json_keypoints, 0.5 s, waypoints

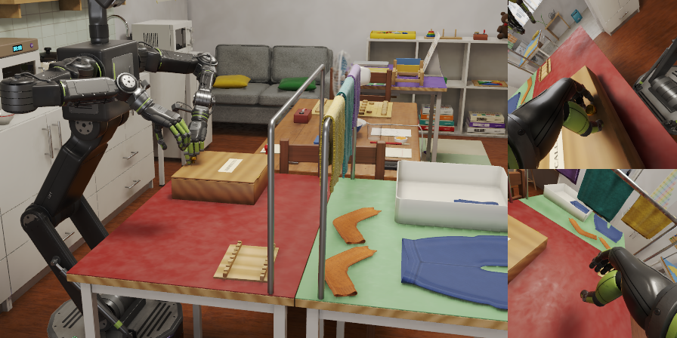R 380 -281 1033, 13 14 -98, 99 1 13, 50, tips 15 14 124, 21 79 125, 4 79 125, -12 80 122, -27 82 109. L 302 88 877, 0 1 -100, 0 100 1, 28, tips 15 -17 124, 15 -77 125, 6 -43 74, -10 -40 66, -21 -39 60. Base. Camera 1033 -1983 1527, -22 93 -30, 97 23 -1
{"right": {"points": [364.8, -296.9, 1150.7, 345.5, -280.9, 1028.2, 415.1, -280.4, 1037.5], "thumb": [15.4, 14.0, 124.2], "index": [21.1, 79.2, 125.1], "middle": [3.7, 79.2, 125.4], "ring": [-12.5, 79.8, 121.6], "little": [-27.2, 81.8, 109.3]}, "left": {"points": [302.5, 86.8, 996.8, 302.5, 111.8, 877.0, 302.3, 63.7, 876.6], "thumb": [15.3, -17.0, 124.3], "index": [15.1, -76.8, 125.1], "middle": [5.8, -43.5, 74.0], "ring": [-9.6, -40.5, 66.2], "little": [-21.4, -38.7, 59.8]}, "base": [0.0, 0.0, 0.000]}

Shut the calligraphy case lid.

{"right": {"points": [364.6, -296.9, 1150.8, 337.6, -280.9, 1027.3, 422.6, -280.3, 1038.6], "thumb": [15.3, 7.1, 124.3], "index": [21.1, 88.2, 125.1], "middle": [3.6, 88.2, 125.4], "ring": [-12.5, 88.7, 121.6], "little": [-27.3, 90.5, 109.2]}, "left": {"points": [296.7, 88.4, 1050.1, 296.1, 120.0, 930.3, 297.5, 58.9, 929.8], "thumb": [15.2, -7.3, 124.3], "index": [15.1, -85.4, 125.1], "middle": [5.8, -43.5, 74.2], "little": [-21.0, -39.1, 59.4]}}
